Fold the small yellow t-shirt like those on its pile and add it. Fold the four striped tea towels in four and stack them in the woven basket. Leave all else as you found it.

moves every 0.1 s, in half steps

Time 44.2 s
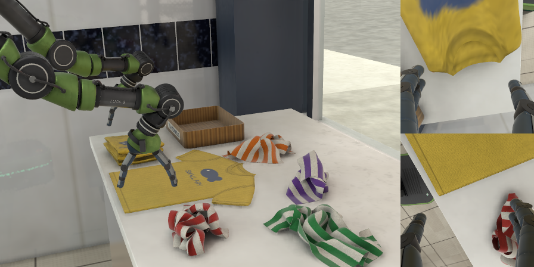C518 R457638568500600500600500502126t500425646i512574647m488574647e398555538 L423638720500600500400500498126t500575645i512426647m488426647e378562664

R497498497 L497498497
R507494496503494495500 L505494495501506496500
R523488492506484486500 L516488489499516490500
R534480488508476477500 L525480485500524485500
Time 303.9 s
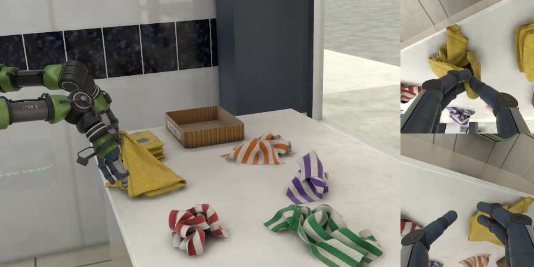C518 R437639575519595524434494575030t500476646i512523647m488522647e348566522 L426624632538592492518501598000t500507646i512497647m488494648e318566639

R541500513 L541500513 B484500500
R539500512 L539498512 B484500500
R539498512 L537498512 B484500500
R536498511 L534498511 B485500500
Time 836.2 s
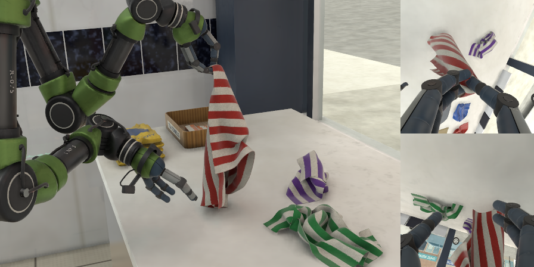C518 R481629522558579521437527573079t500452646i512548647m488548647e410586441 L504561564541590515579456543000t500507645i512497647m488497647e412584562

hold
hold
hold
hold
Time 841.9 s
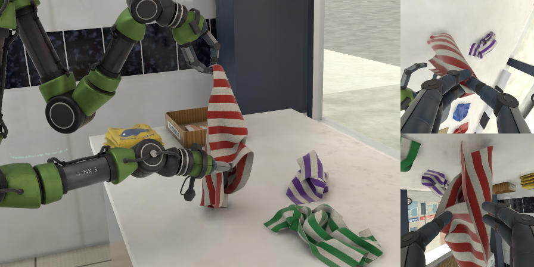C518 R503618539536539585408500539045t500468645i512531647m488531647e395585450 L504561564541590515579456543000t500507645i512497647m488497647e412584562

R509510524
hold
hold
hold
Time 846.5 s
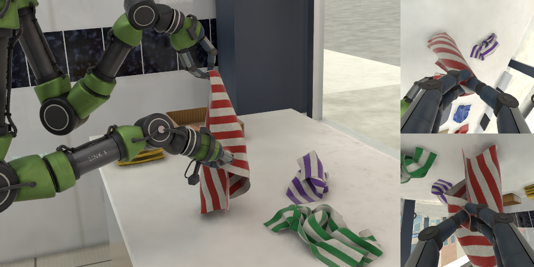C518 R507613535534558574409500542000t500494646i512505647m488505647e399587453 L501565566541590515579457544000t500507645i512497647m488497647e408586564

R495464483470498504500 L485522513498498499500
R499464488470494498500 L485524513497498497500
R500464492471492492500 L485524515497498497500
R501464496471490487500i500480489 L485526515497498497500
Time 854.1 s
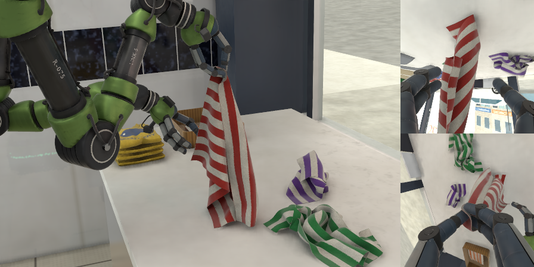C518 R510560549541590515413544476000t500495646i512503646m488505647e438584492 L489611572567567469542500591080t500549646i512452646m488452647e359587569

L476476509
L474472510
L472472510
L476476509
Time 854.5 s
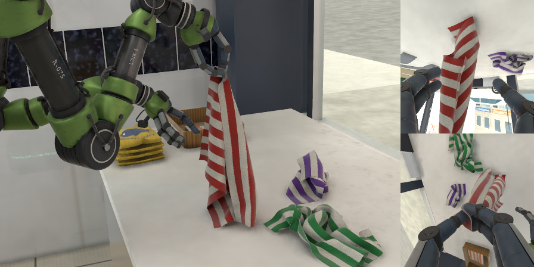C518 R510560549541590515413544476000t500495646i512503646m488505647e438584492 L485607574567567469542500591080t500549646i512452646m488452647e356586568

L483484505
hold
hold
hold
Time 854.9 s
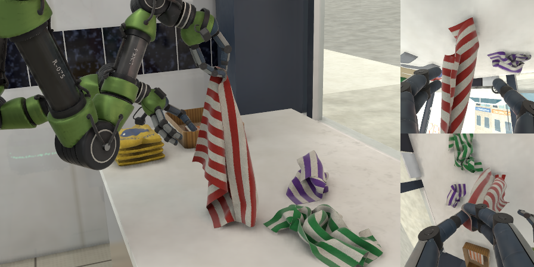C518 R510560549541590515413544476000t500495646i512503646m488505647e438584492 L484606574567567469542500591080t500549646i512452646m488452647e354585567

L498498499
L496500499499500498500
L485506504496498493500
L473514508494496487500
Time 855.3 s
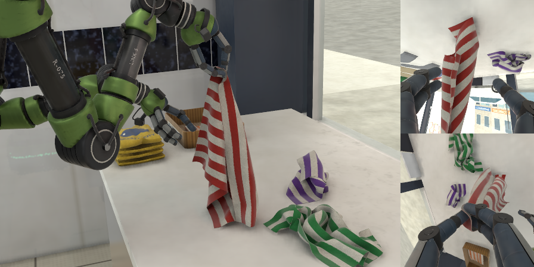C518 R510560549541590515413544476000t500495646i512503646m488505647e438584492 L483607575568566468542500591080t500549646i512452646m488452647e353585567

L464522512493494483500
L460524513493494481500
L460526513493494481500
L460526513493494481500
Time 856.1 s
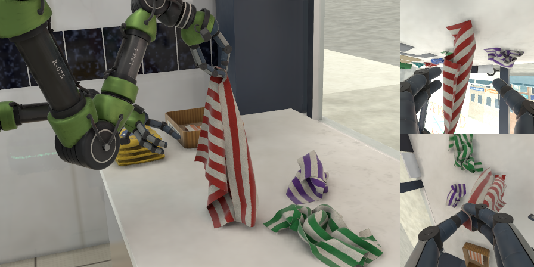C518 R510560549541590515413544476000t500495646i512503646m488505647e438584492 L472614579582548469536500593080t500549646i512452646m488452647e337578559

L471516508494496487500
L483508505
hold
hold
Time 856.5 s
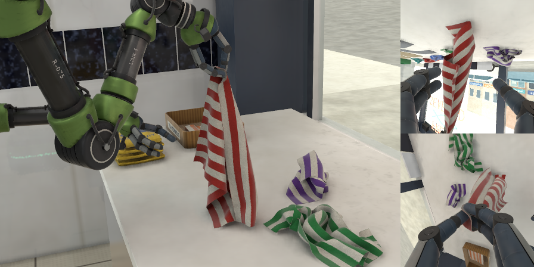C518 R510560549541590515413544476000t500495646i512503646m488505647e438584492 L469616580584544469534500594080t500549646i512452646m488452647e335576555

hold
hold
hold
hold
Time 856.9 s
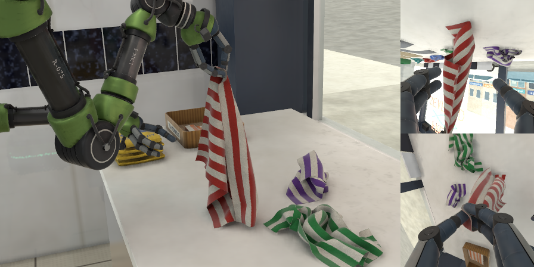C518 R510560549541590515413544476000t500495646i512503646m488505647e438584492 L469616580584544469534500594080t500549646i512452646m488452647e335576555

hold
hold
hold
hold
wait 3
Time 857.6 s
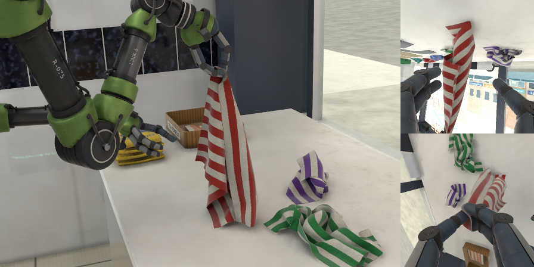C518 R510560549541590515413544476000t500495646i512503646m488505647e438584492 L469616580584544469534500594080t500549646i512452646m488452647e335576555

hold
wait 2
L514500490499504498500t500498500i500503500m500503500
L528500482499510498500t500489500i500511500m500511500
L541498476499514496500t500488500i500512500m500512500
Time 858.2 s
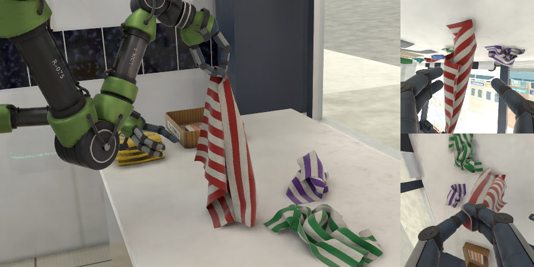C518 R510560549541590515413544476000t500495646i512503646m488505647e438584492 L472616579584543467537500593069t500544646i512457646m488458647e336576556

L547498474499518496500t500498500i500502500m500502500
L548500472499518496500t500490498i500509499m500508499
L548498472499518496500t500497500i500502500m500502500
L548498470499518496500t500488498i500509499m500509499
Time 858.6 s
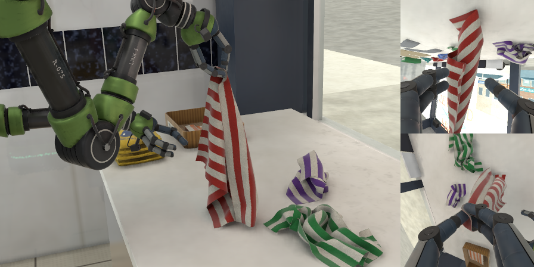C518 R510560549541590515413544476000t500495646i512503646m488505647e438584492 L479616575581541459545500589054t500536645i512464646m488464646e342580559

L548498470499516496500t500501501i500500501m500501501
L546502470499514496500
L546506470499512498500t500504501
L544512471i500499500m500499500
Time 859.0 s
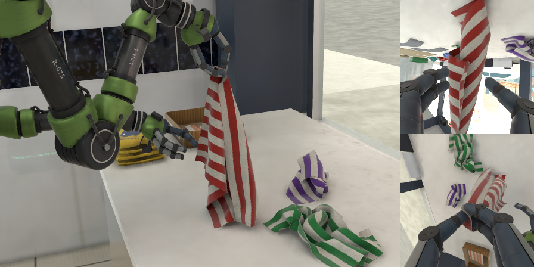C518 R510560549541590515413544476000t500495646i512503646m488505647e438584492 L487616570579539452552500585054t500536646i512465647m488465647e349583563

L544516471
L544520471
L540518472
L529514479
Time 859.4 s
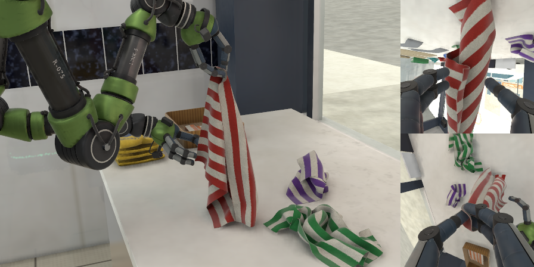C518 R510560549541590515413544476000t500495646i512503646m488505647e438584492 L493619566578539451553500585054t500536646i512465647m488465647e355586566

hold
hold
hold
hold
hold
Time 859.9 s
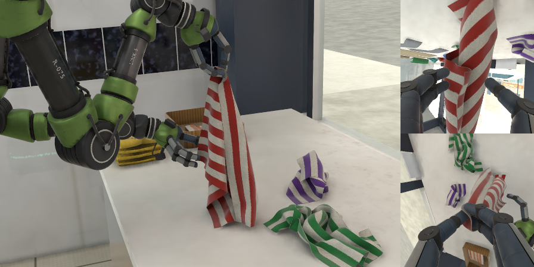C518 R510560549541590515413544476000t500495646i512503646m488505647e438584492 L495620565578539451553500585054t500536646i512465647m488465647e357586567

L499500498t500495500i500505500m500505500
L501502498
Lt500495500i500505500m500505500
L501502498t500495500i500505500m500505500
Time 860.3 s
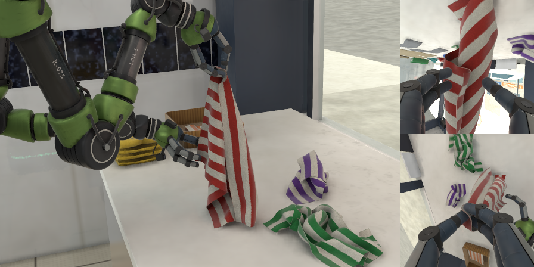C518 R510560549541590515413544476000t500495646i512503646m488505647e438584492 L495621565578539451553500585045t500532646i512469647m488469647e357586567

L501502498t500495500i500505500m500506500
Lt500494500i500505500m500506500
Lt500494500i500505500m500506500
L499500496t500494500i500505500m500506500
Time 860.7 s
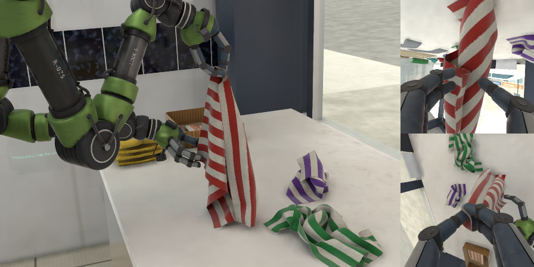C518 R510560549541590515413544476000t500495646i512503646m488505647e438584492 L495621565578540451553500585032t500525646i512475647m488476647e358586567

Lt500494500i500505500m500506500
Lt500494500i500505500m500506500
Lt500494500i500505500m500506500
Lt500494500i500505500m500506500
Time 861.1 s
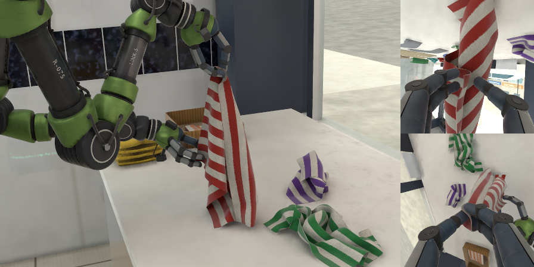C518 R510560549541590515413544476000t500495646i512503646m488505647e438584492 L495621565578539451553500585019t500518646i512480647m488483647e358586568

Lt500494500i500505500m500506500
Lt500494500i500505500m500506500
Lt500494500i500505500m500506500
Lt500494500i500505500m500506500
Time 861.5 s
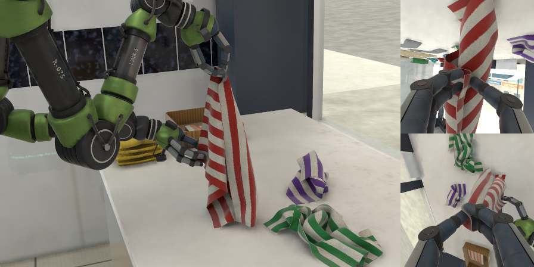C518 R510560549541590515413544476000t500495646i512503646m488505647e438584492 L495621565578539451553500585006t500511646i512486647m488489647e358586568

Lt500494500i500505500m500506500
Lt500494500i500506500m500506500
Lt500494500i500506500m500506500
Lt500494499i500506499m500507499
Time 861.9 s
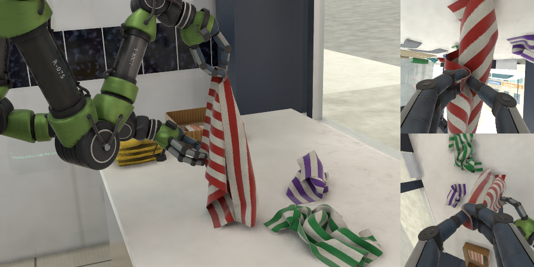C518 R510560549541590515413544476000t500495646i512503646m488505647e438584492 L495621565578539451553500585000t500506647i512491647m488493648e358586568

Lt500495499i500506500
Lt500497498i500507499
Li500507499m500504498
Lt500491496i500506497m500508496
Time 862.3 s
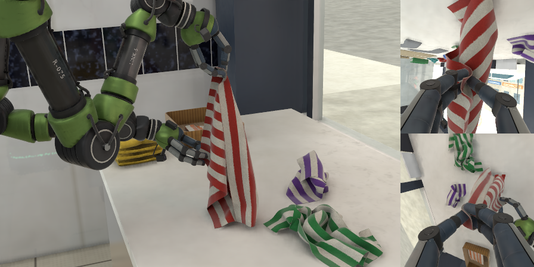C518 R510560549541590515413544476000t500495646i512503646m488505647e438584492 L495621565578539451553500585000t500507647i512494648m488495648e358586568

Lt500482491i500512494m500515493
Lt500474485i500518490m500521489
Lt500472483i500520489m500523488
Lm500522488
Lt500474484
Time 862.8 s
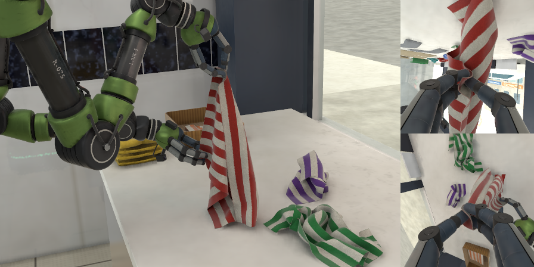C518 R510560549541590515413544476000t500495646i512503646m488506647e438584492 L495621565578539451553500585000t500504646i512495647m488496648e358586568

hold
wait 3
R497504488501500498500 L497490505505498509500
R496510478503500495500 L494480510511496518500
R494514471502500493500 L492472515515494525500
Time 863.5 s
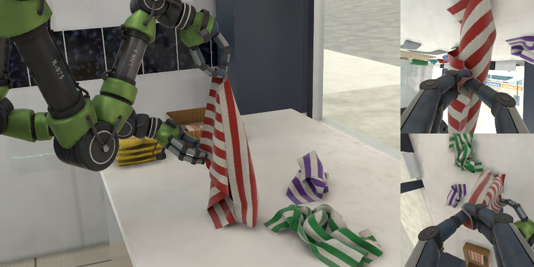C518 R510561548542590515414544476000t500495646i512503646m488506647e437584491 L495620566577543453552500585000t500504646i512495647m488496648e358586568

R493516469502500493500 L490468515516494527500
R495518466502500493500 L490468515516492529500
R495518468502498493500 L490468515516492529500
R495518468502500493500 L490468515520494526500
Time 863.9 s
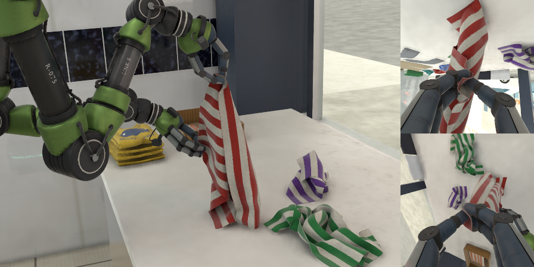C518 R509564544545588516415548477000t500495646i512503646m488506647e433587484 L494616568571558460549500587000t500504646i512495646m488496648e359587568

R492518471 L487470514521496523500
R490518472501500496500 L485472513525502516500
R487520475501500496500 L484474509530504510500
R487520475 L482476509531508506500
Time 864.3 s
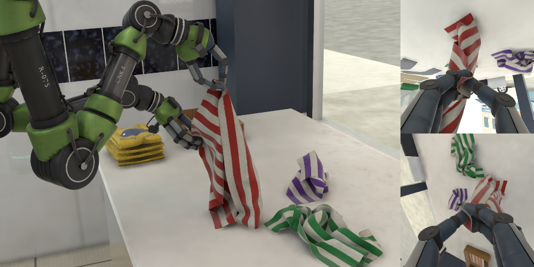C518 R508567540547586517417550477000t500495646i512503646m488506647e428588478 L492612571565569468549494587000t500504646i512495646m488496648e362587569

R485520475499502496500 L481476507533508505500
R485520475499502496500 L481476507534510503500
R485520477 L482476509534510503500
R487520477499502496500 L482478509534510503500
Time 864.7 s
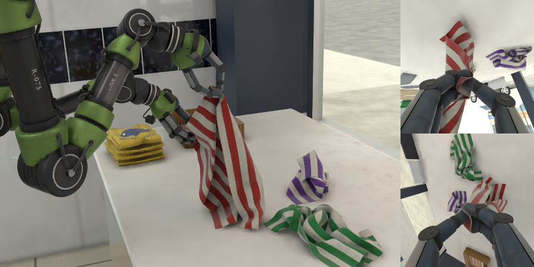C518 R506570536549586516417552478000t500495646i512503646m488506647e424589473 L489609572562575479553480582000t500504645i512495646m488496648e360587570

R487520477 L482476509532510503500
R487520475 L481476507532508503500
R485520475499500496500 L479476508534508503500
R485520475 L479478508534508503500
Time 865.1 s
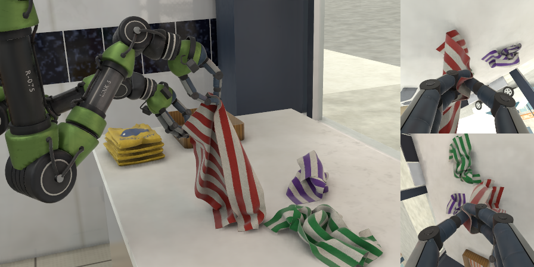C518 R504573532551585516418553478000t500495646i512503646m488506647e420589468 L486605574560579489557467575000t500504645i512496646m488496648e359587571

R485522477499502496500 L479478508534510503500
R485520477 L481478507532510503500
R483522476499502496500 L479476508532510503500
R480524472 L475474507533510505500
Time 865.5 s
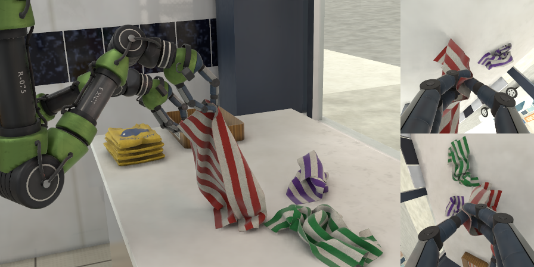C518 R503577529552584515419554478000t500495646i512503646m488506647e415589462 L484602576558581501562455565000t500504645i512496646m488496648e357586573

R476530467499502496500 L468468505533510507500
R471532463 L461466503532510510500
R468536459497502497500 L457462502532510510500
R466536460497502497500 L457462502532510512500
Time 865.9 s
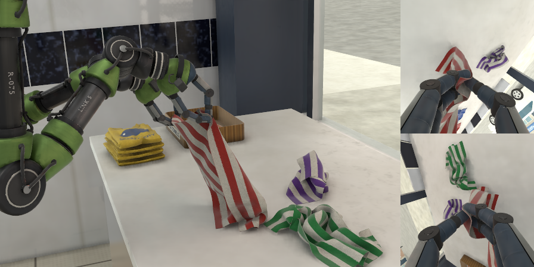C518 R499582524554583514419555479000t500495646i512503646m488506647e409588453 L478597577555583512567448553000t500504645i512496646m488496648e354585575

R468536459497502497500 L457462502532510512500
R468536459497502497500 L457462502532510512500
R468534461 L459464501530508510500
R477526471498502499500 L469472500523506506500
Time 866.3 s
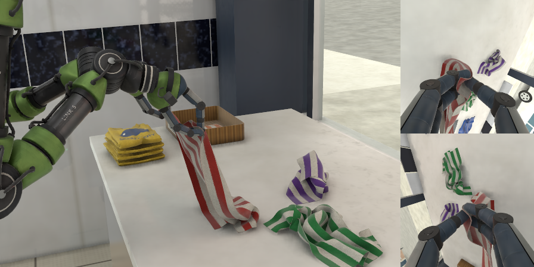C518 R494587517555583512420556479000t500495646i512503646m488506647e402585444 L472591578551583524573444540000t500503645i512496646m488496648e352584578

R485514483499502498500
R494506493
hold
hold
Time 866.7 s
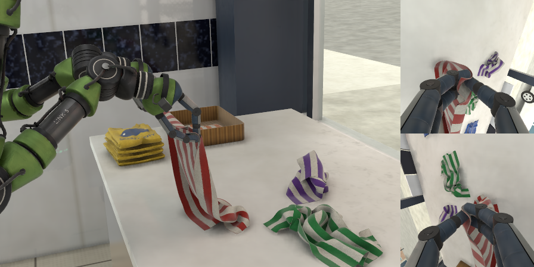C518 R492589515556582511420557480000t500495646i512503646m488506647e400584440 L469589578550582527574443536000t500503645i512496646m488496648e351584579

hold
hold
hold
hold
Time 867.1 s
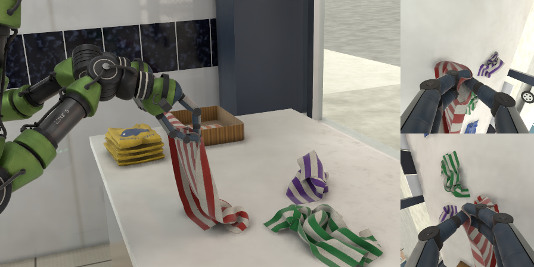C518 R492589515556582511420557480000t500495646i512503646m488506647e400584440 L470589578550582527574443536000t500503645i512496646m488496648e351584579

R498492499e500494500 L498492501e499494498
R499478498e500480500 L498480501e499480498
R500460500e501464502 L498460501e501464498
R500442500e501452504 L498442501e506452498
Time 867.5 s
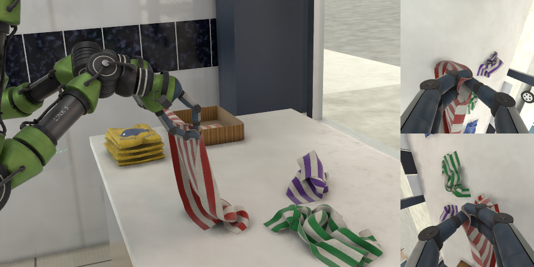C518 R492587515556582511420557480000t500495646i512503646m488506647e400582440 L469587578550582527574443536000t500503645i512496646m488496648e351582579

R498434501e503446503 L498434501e506446498
R498434499e503444503 L498434501e506444498
R498440499e500444500 L499440498e504444499
R499444498e500444500 L499444498e502444499
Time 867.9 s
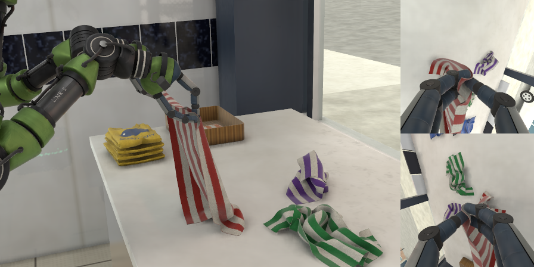C518 R492577515556582511420557480000t500495646i512503646m488506647e400574441 L469577578550582527574443536000t500503645i512496646m488496648e352573579

R500444500e500444500 L499444498e502444499
R500446500e500442500 L498446501e500444500
R498454501e497442497 L498454501e496442501
Re496456495 Le494456502
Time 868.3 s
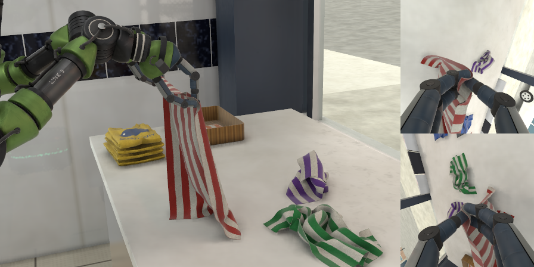C518 R492568515556582511420557480000t500495646i512503646m488506647e400565441 L470568578550582527574443536000t500503645i512496646m488496648e352565579

hold
hold
hold
hold
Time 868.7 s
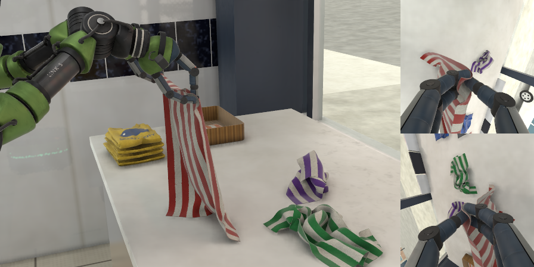C518 R492567515556582511420557480000t500495646i512503646m488506647e400562440 L469567578550582527574443536000t500503645i512496646m488496648e351561579

hold
B499501500
B495506500
B490515500
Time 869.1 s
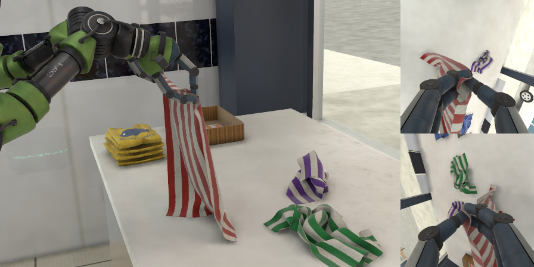C518 R492567516556582511420557480000t500495646i512503646m488506647e399562441 L469567578550582528574443536000t500503645i512496646m488496648e350561580

B484525500
B478533499
B473540499
B469546500
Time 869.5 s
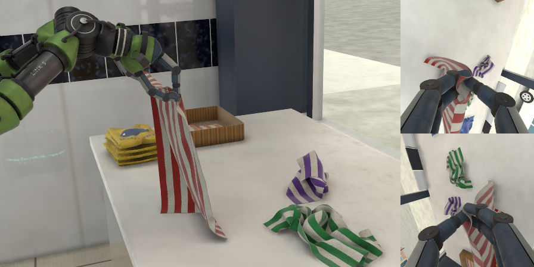C518 R479567525556582511420557480000t500495646i512503646m488506647e387562450 L457567587550582527574443536000t500503645i512496646m488496648e337561589

B466552500
B463555499
B462557499
B461558499
